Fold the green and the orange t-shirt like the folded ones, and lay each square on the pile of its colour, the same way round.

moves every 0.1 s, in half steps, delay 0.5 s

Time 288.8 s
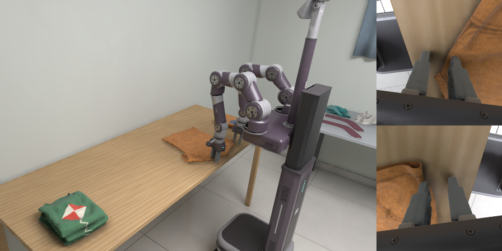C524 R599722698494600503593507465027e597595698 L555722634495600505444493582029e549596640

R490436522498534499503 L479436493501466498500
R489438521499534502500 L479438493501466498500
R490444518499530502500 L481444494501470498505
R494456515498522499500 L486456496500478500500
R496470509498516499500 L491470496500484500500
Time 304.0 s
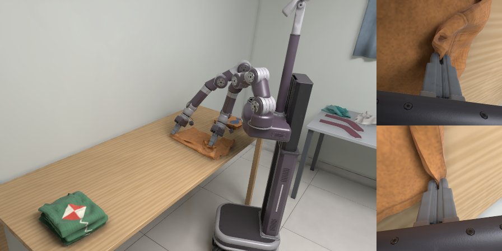C524 R487720709449583476449449431003e562619716 L551717669463585462441447439003e584604667

hold
R501498498 L502500496
hold
hold
R502498496
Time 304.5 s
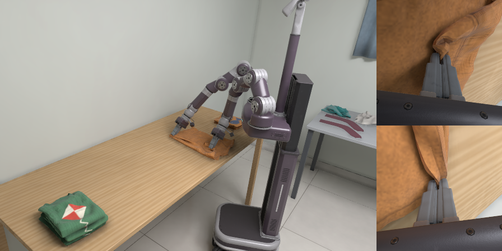C524 R487722710447580472452444432003e564624718 L551722669460582459443443442003e585610669

R500498496 L502498496
hold
hold
hold
hold
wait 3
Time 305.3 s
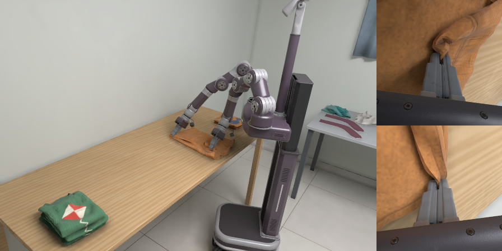C524 R487722709447580472452444432003e564624717 L552722669460582459443443441003e585610669

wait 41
R501498498503502497510 L501498498503500497510
R501500498508502492505 L500498500506500492505
R502500496513504486500 L498500499509498484500
R503500497517506481500 L498500499514498478500
R501498498522508479504 L501500498516498472504
R501498498523508477507 L501498498518500473508
R503496499521506481500 L500498500517500477500
R503496499515504485500 L500500500513498480500
R503496499515504487505 L502498501510498482504
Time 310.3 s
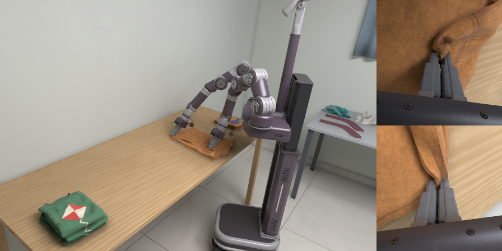C524 R487722709451584476448450430007e561621716 L551722669465586462440448439007e583608668

R504496500515506485500 L504498502512498481500
R505494504520508485505 L506500501514498478505
R505494509522508484500 L507500503515498476500
R506496511523508482504 L510500507517498477505
R509498510518506484500 L511500509515496480500
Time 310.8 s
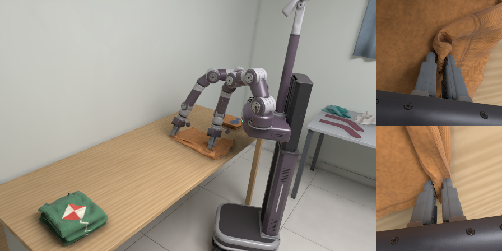C524 R487722709465594494438473427014e545609710 L551722669486596475431472433015e574602663

R512498512515504487500 L513500510512498483500
R516496513510504491500 L518498514507498488500
R519498517 L522498520505500493500
R523498521503500497500 L526498525504500495500
R526498525503500497500 L531500529503500497500
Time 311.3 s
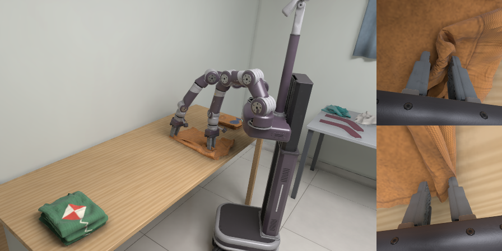C524 R489722710480597512431495427028e544611704 L552722671504599487430494429029e565599661

R527498527503502497500 L534498532503498497500
R531498529 L535498535
R529496528501500498500 L534498532503500497500
R528498525501500498503 L533498530
R522498520503500499500 L526498525
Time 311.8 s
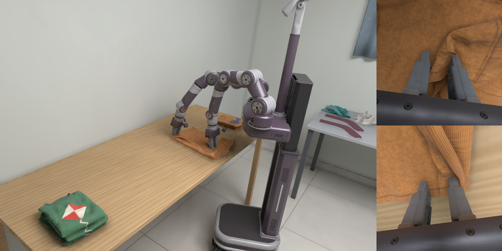C524 R493722714488597520430505429028e544611704 L557722675514599494431505428029e564600661

R518498514 L521498518501500498503
R515490511500500500500 L515492511500500500500
R510482507 L510482507499500502500
R507470505497500503500 L507472505498500504500
R505464502496498505500 L507464503496500505500
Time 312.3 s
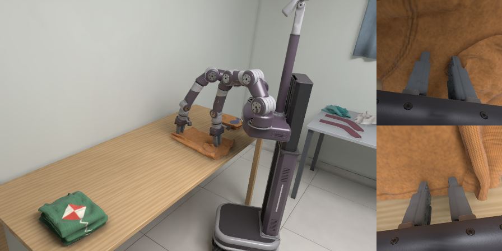C524 R500722722490597521429508430031e544607708 L565722684515599496431508428029e570600666

R505466502 L505466504
R505472502497500503500 L504472502497502503500
L501484498
R503492499
L501498498
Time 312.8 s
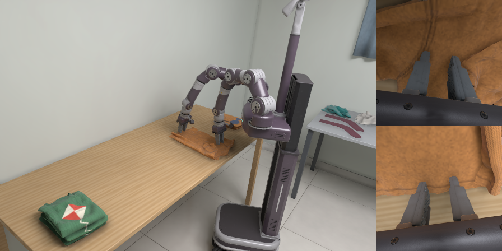C524 R502720724489597521429508430031e545603711 L568720687515599495431507428029e574597668

hold
hold
R498500495 L497492497499498502500
R493500491500500500503 L492484492499498502503
R485500485 L484474487499498502500
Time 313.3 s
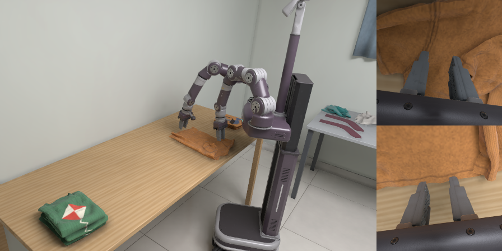C524 R503713725486597518429503429031e547597712 L569713688512599493430504428032e576593668

R478500480499498502500 L477466479497498503500
R473500473497498501500 L472462475497496503500
R470502469 L470466474497496503500
R468504469497500501500 L468472473497496501500
R468504469 L466478472499494502500
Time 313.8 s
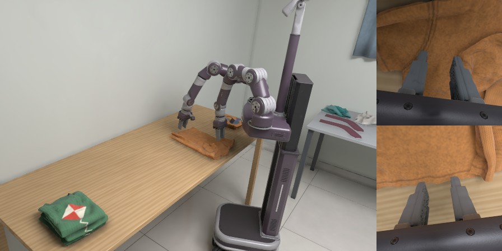C524 R502714724487597518429503429034e547598711 L567711687512599493431503428035e576591667

R469504471 L462482468499492502500
R472504475497500501500 L457482464501490503503
R480506480 L453482462501488503500
R489506486 L450482459501486503500
R492506492499498502500 L447484457500484504500
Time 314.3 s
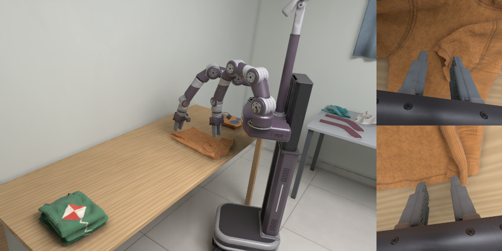C524 R494715717486598516430502429034e545602708 L559703681511599491433500425035e573584662

R499510497 L446486454500484504500
R502512501 L446486454500484504500
R502516501 L446486454501484503500
R503516499 L446486454501482503500
R504516500 L446486454500482504503
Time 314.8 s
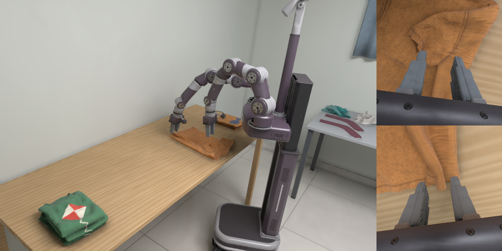C524 R488717712486598515430501429034e544609705 L547699671510599494442500419038e567581653

R502510501 L449488458500484504500
R504508502 L451490461500484504500
R505504502 L457492464501484503500
R507500503 L462492468501486503500
R509498508 L466492472501490503500
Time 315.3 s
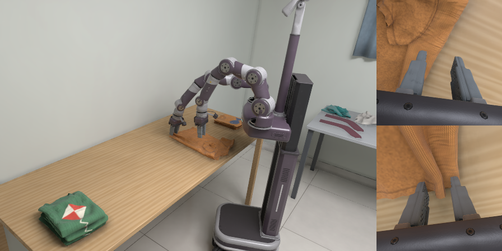C524 R488720712486598514430500428034e543612705 L534696661508600496454500411038e560579644

R512498512 L473492477498492504500
R516498513 L481494483499494502500
R518498514 L489496491499494502500
R519498517 L495498496
R522500520
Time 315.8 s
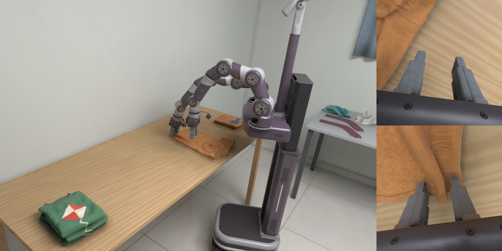C524 R489723713485598515430500428034e543613705 L520693650506600499468501405041e555579636

R522498520 L503498499
R522498520
R520498520
R520498520
R521500518
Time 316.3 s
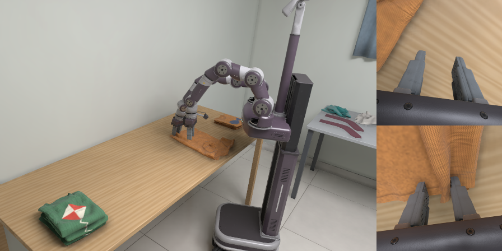C524 R493723717485598514431500428034e544611707 L516693647505600498472500404041e553580634

R519498517
R516498513
R515498511
R514492508
R512480507
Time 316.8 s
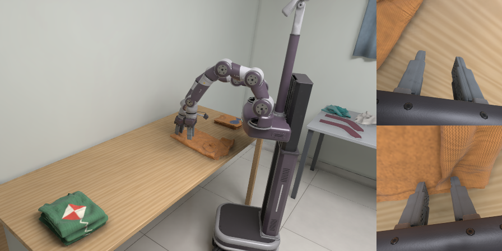C524 R497723722485598514430500428034e544608711 L516693647505600498472500404041e553580634

R510470507
R511464505
R509466504
R505472502
R504482502
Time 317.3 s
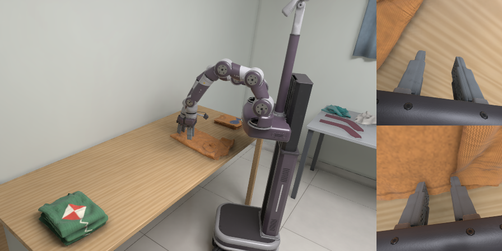C524 R501722725485598514430500428034e545606714 L516693647505600498472500404041e553580634

hold
hold
hold
R508490501
R516478503500498500500
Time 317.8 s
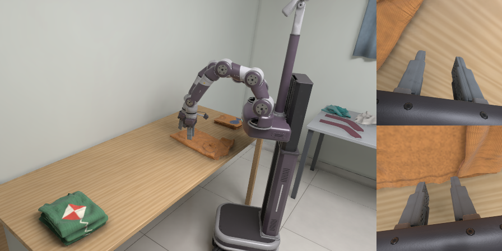C524 R503714727485598514431500428034e547598714 L517693647505600498472500404041e553580634

R527464508500494500500
R535456511498490499500
R539452511499490497500
R540452509499488497503
R537460505497488497500
R530472500497488497500
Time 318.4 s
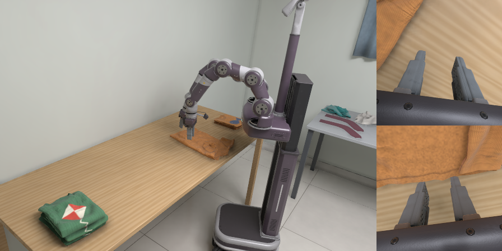C524 R505711727485598514431500427034e548595715 L516693647505600498472500404041e553580634

R524484495500486496500
R517492492500486496500
R516496489500484496500
R516496489500482496500
R518498488498480495500
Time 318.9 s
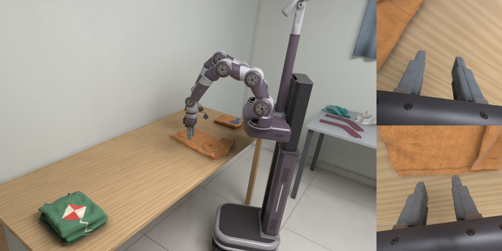C524 R514700730485598511439500421037e555582718 L517693647505600498472500404041e553580634

R516498488498478495500
R516498489501476494500
R516496489501474494500
R516498488499474493500
R516498488498474495500
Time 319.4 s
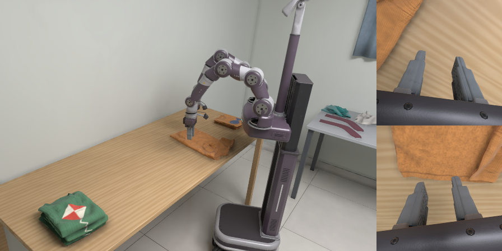C524 R518698728487599508452501413037e557579717 L516693647505600498472500404041e553580634

R516498489498472495500
R516496489501472494503
R516496489501472494500
R514498489499472493500
R513498490499470493500
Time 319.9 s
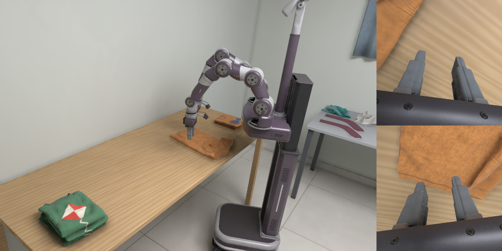C524 R522698725491599505472503404037e557578717 L516693647505600498472500404041e553580634

R513498490501472494500
R513498490500472496500
R513498490500474496500
R512498492500476496500
R512498492501476494500
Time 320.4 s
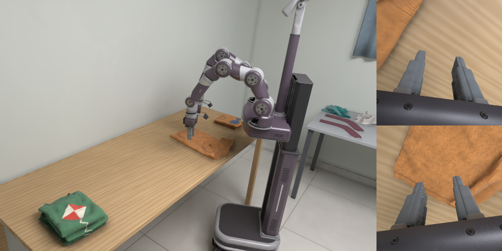C524 R525698722496600503498503400040e558577716 L517693647505600498472500404041e553580634

R511498494501478494500
R509498493500480496500
R508498492499482497500
R507498494499484497500
R508498497499488497500
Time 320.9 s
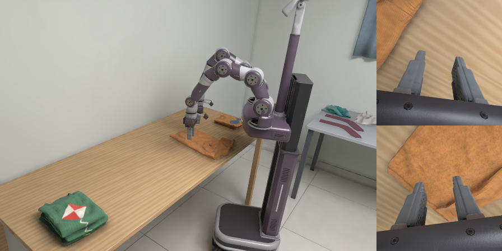C524 R528698720500600502522502403040e558577715 L517693647505600498472500404041e553580634

R506498496499490497503
R503498497501494498500
R503498499501496498500
R503498499
hold
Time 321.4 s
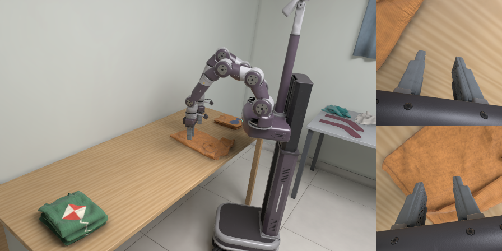C524 R530698719503600502539501408040e558577714 L517693647505600498472500404041e553580634

hold
hold
hold
B500501498
B500504493
B500509484
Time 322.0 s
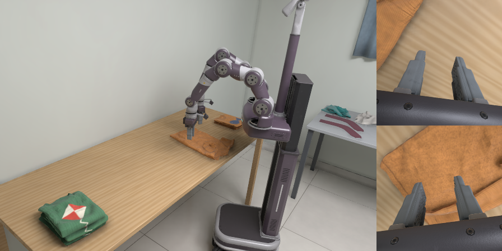C524 R530698718505600502543500410043e558577714 L516693647505600498472500404041e553580634

B500514475
B500518467
B501522459
B501527452
B501531445
B501534438
B502537431
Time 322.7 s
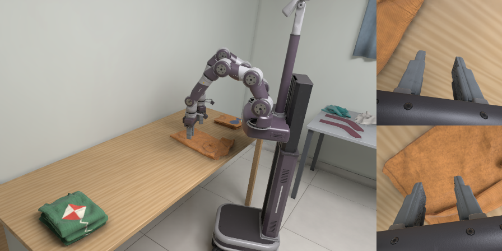C524 R533698719505600502539500408043e559577713 L516693649505600498468500405041e552580634

B503540427
B503543423
B503544419
B503545416
B503546415
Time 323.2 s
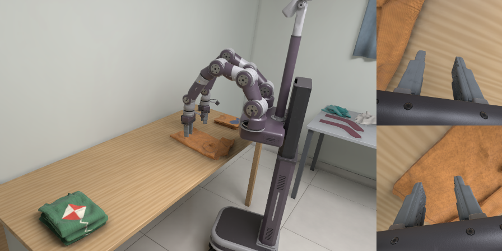C524 R542698722505600501521500402043e567577711 L512693655504600497452500413041e545580634

B503547414
B503548414
B503547415
B503545417
B503543420
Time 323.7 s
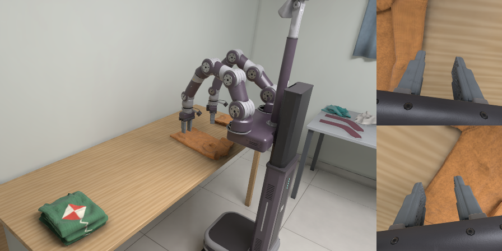C524 R557698723505600500493500400043e578577706 L510693667503600496429500430041e535580638

B503542423
B503540428
B502537433
B502534438
B501530444
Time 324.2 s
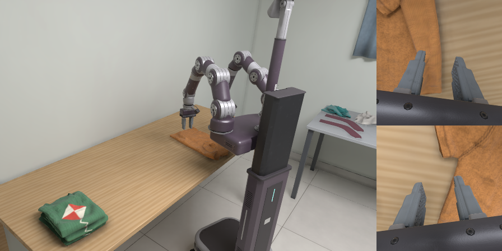C524 R572698719505600498463500407043e588577696 L511693680502600495411500455041e526580645

B501526452
B500522460
B501518468
B500513476
B500508484
